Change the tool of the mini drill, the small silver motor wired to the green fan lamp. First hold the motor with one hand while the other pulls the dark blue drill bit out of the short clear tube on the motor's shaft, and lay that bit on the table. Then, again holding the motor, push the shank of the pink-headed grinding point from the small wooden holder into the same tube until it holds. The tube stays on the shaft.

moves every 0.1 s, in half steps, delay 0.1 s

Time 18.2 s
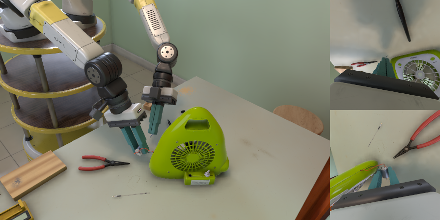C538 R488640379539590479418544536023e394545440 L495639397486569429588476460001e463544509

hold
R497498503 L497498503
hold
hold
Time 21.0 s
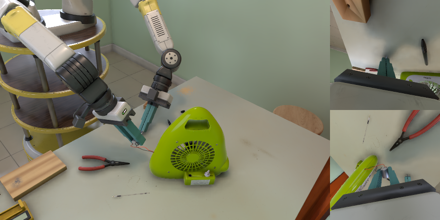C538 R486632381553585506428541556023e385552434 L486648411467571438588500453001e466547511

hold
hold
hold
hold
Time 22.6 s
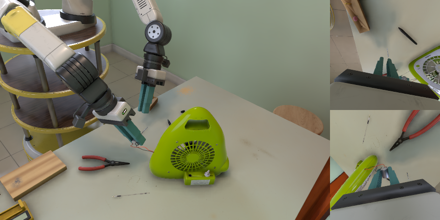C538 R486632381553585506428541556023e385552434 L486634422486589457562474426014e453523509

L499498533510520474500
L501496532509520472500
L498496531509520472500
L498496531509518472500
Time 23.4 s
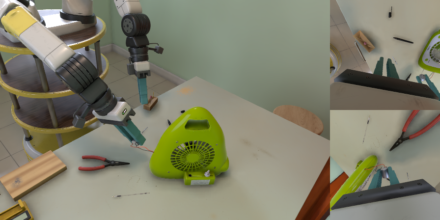C538 R486632381553585506428541556023e385552434 L486634435515594470523467408014e436510507

L500494530509518472500
L500496530509520472500
L500496530509520472500
L500494530509520472500
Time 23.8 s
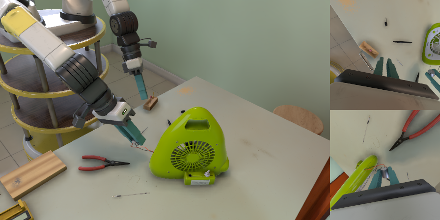C538 R486632381553585506428541556023e385552434 L486633440529592473504470405014e426506505

L500492530509520472500
L500494530509518472500
L499494529509518472500
L499494529509520472500
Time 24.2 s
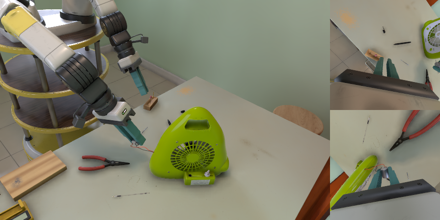C538 R486632381553585506428541556023e385552434 L486632447544586474484479404014e413505501

L500492530509520472500
L500492530509518472500
L499492527509518472500
L499494522507516477500
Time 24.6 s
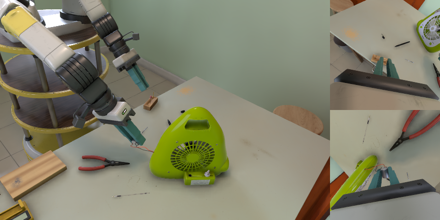C538 R486632381553585506428541556023e385553434 L486630453558576471464493407014e398508497

L501496517504510483500
L502498510502504490500
L499498503501502497500
L499498503
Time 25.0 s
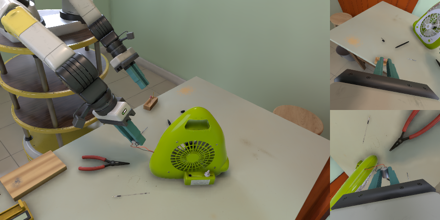C538 R486632381553585506428541556023e385553434 L486630456564570469457500410014e389513494

hold
L501502502
L508512499
L514524496
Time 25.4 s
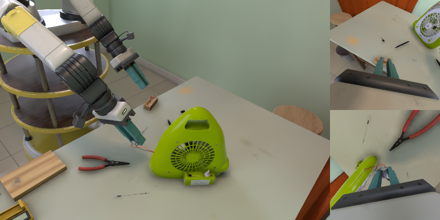C538 R485632381553585506428541556023e385553434 L486630455564571469457500410014e389513494

L519532494
L523536492500500500500
L521530493
L516522493
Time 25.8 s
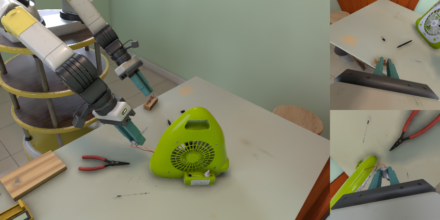C538 R486632381553585506428541556023e385552434 L491638454564571470457500410014e393520490

L512514497
L508508499
L504502500
hold
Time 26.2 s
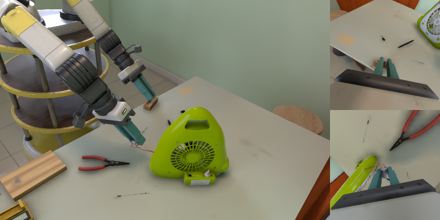C538 R486632381553585506428541556023e385552434 L493641452564571470457500410014e396523488

hold
L501498502500500500486
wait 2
L499498503
hold
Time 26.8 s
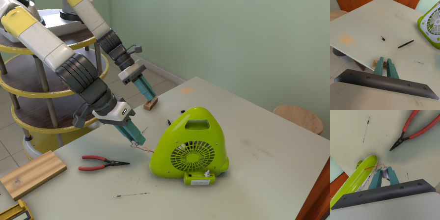C538 R486632381553585506428541556023e385552434 L493641452564571470457500410014e397523488

hold
hold
hold
L499484503
L499470503
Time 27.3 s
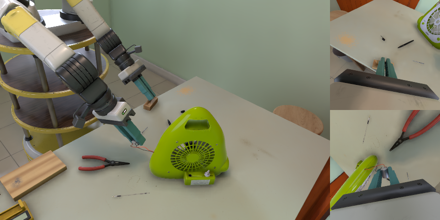C538 R486632381553585506428541556023e385552434 L493641452564571470457500410006e397523488

L499464503
L502468504
L502480504
hold
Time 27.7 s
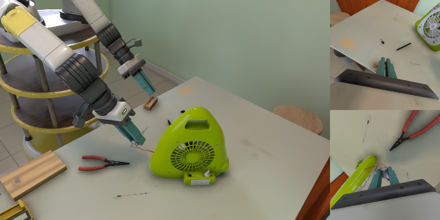C538 R486632381553585506428541556023e385552434 L493634452564571470457500410006e396518491

hold
hold
L500484480491502504500
L501468458481504506500
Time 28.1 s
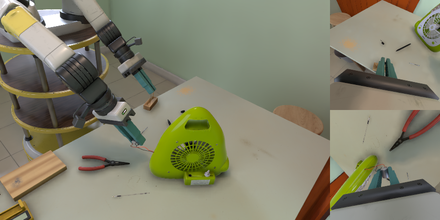C538 R486632381553585506428541556023e385552434 L493633452564571469457499410006e396517491

L503466446474504509500
L502468440468506512500
L503472437466508513500
L505478441466508513500
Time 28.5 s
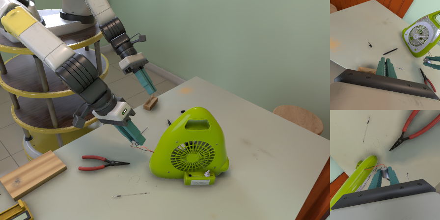C538 R486632381553585506428541556023e385552434 L494627441558568455455481413006e407510496

L504484446464506513500
L503486448464508513500e578510518
L503486448464508513500
L503488448464508513500
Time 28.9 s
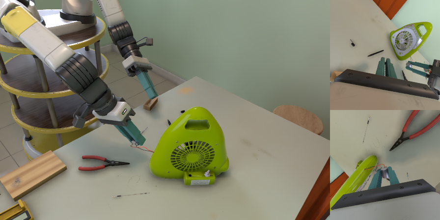C538 R486632381553585506428541556023e385552434 L495623426548557434454452425006e423509501

L504488450466508513500
L504488450466508513500
L504488450464508513500
L504488450464506513500
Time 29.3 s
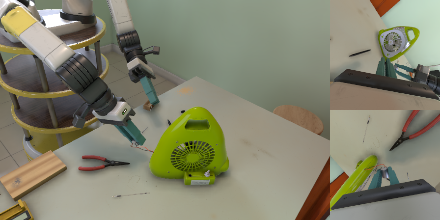C538 R486632381553585506428541556023e385552434 L496620414540543419457430443006e437514504

L503490448466506513500
L500494445468506512500e536566487
L493504450477506508500
L486512458488504503500
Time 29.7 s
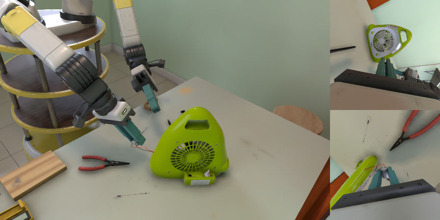C538 R486632381553585506428541556023e385552434 L497618403533527410462416461006e446525503

L485514472494500501500
L488512483
L495506493500500500500
hold
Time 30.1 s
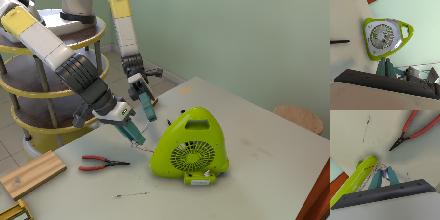C538 R486632381553585506428541556023e385552434 L495621396532521408462413467006e447533500

hold
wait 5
L497500497
L494502492
L493502494
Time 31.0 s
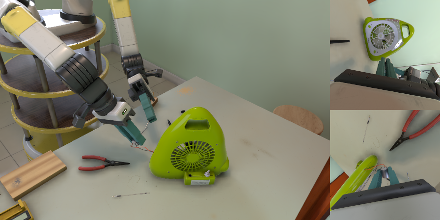C538 R486632381553585506428541556023e385552434 L494622395532522408462414467006e446533500

L497500497
L497498499
L497498499
hold
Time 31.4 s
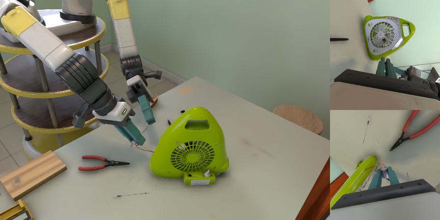C538 R485632381552585506428541556023e385552434 L494623394532522408462414466006e446534499

hold
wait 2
L497498503
hold
L499496503
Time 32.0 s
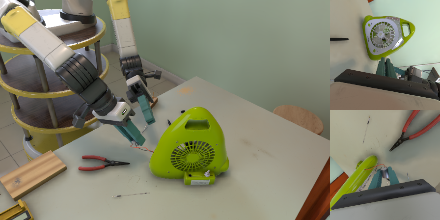C538 R485632381552585506428541556023e385552434 L494623394532522408462414467006e446534499

hold
hold
L498498501
hold
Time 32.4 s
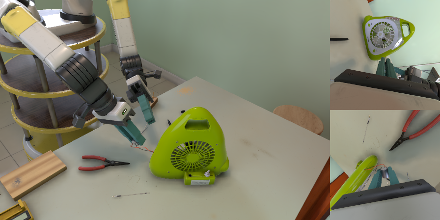C538 R486632381552585506428541556023e385552434 L493622394532522408462414467006e446534499

L498496501
hold
hold
L498496501
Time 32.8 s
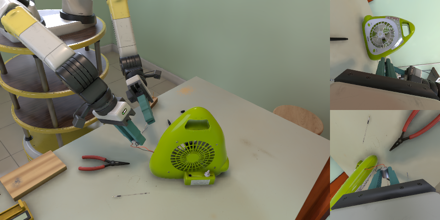C538 R486632381553585506428541556023e385552434 L493622394532522408462414466006e446534499

hold
L498498501
L498498501
hold
L498498501
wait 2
L498498501496500502500
L499500503493500503500
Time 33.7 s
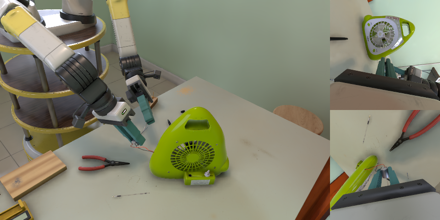C538 R485632381553585506428541556023e385552434 L493622394532522408462414466006e446534499

L501502502492502506500
L501502502492502506500
L502500504491502504500
L500500504493502503500
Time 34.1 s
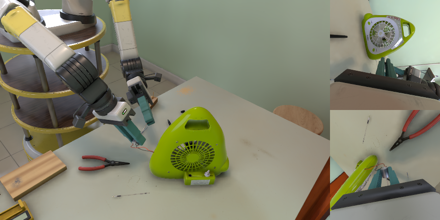C538 R486632381553585506428541556023e385552434 L493623393530518406465411472006e448536499

L502502504493502505500
L501502502492502506500
L501502502493500505500
L499502503495500502500
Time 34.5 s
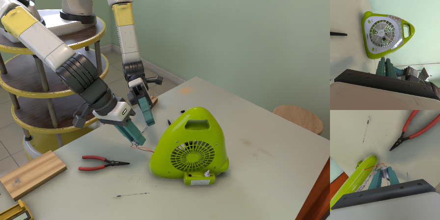C538 R486632381552585506428541556023e385552434 L493623394528513405468408478006e450540500

L499502503495500502500
hold
hold
L498500501502500499500
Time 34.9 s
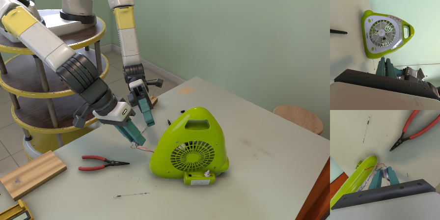C538 R486632381552585505428541555023e385552434 L493624393528510405470407481006e451542500

L498498501505500498500
L497498499505500498500
L497498497504500498500
L496500495
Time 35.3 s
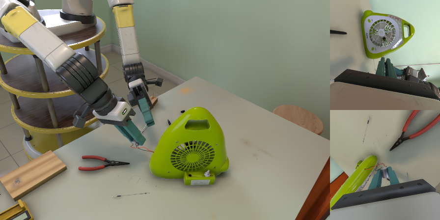C538 R486632381552585506428541556023e385552434 L493623393528512405469407479006e451541500

L493502494
L492504492
L492504491502500499500e488512488
L491504489
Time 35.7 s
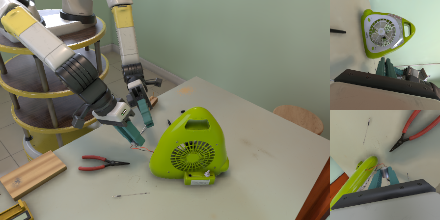C538 R485632380552585505428541556023e385552434 L493624392529513405468408478006e450541499

L488504488500500500500
L488506488
L487506486
R506492519503496497500
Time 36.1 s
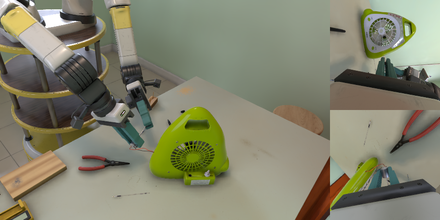C538 R485633379552585504428541556023e385552434 L492624391530512405468408478006e448542498

hold
hold
hold
L495500498
L498496505
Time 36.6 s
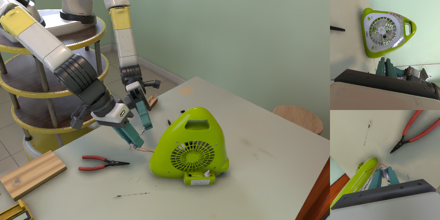C538 R484633379552585504428541556023e384552434 L492625390530512405468408478006e448542498

R506492515 L501494508
L502494510
R501496508 L502494510
L502494510
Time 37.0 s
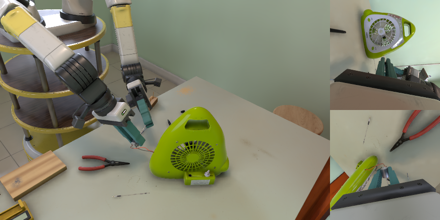C538 R485632381553585506427541555023e385553434 L492624392529513405468408478006e449540499

hold
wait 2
L501496506500500500512
hold
hold
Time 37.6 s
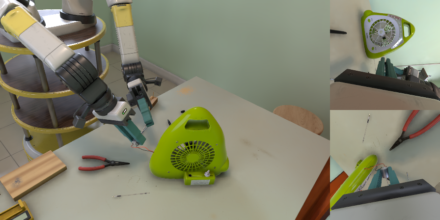C538 R486632382553585507427541555023e384552434 L493623393529513405468408477006e449540499

hold
hold
L501496502
hold
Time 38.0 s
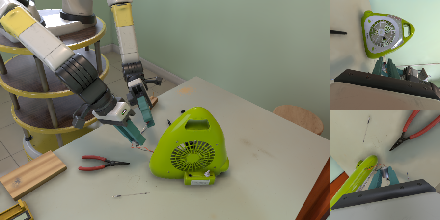C538 R486632381553585506428541555023e384552434 L493623393529513405468408477018e450539499

hold
hold
L495496518
L489492535
L485478550
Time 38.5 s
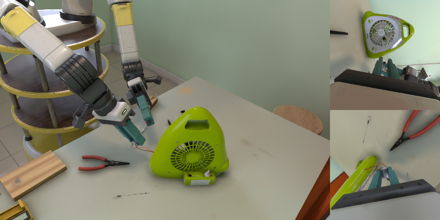C538 R486632381553585506428541555023e384552434 L492623396529513405468408477018e450539500

L483464560
R503506501493500505500 L480450563e495440524
R506516499487500510500 L481442561e492436527
R511524500481500517500 L485448550e494446527
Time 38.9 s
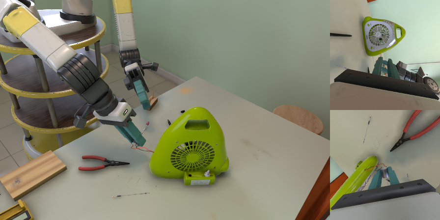C538 R486633381551586504427541554023e386553434 L488614408529513405468408477018e450527505

R514528496478500520500 L490462537
R515530495474500520500 L494478520
R513530494474500520500
R513528494478502519500
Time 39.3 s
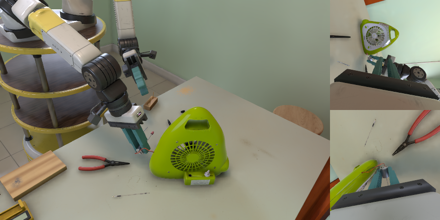C538 R489640379538592489421538547023e395554440 L486608415529513405468408477018e448518509

R513528494480502515500
R509524496487500510500
R504518500
R501512502
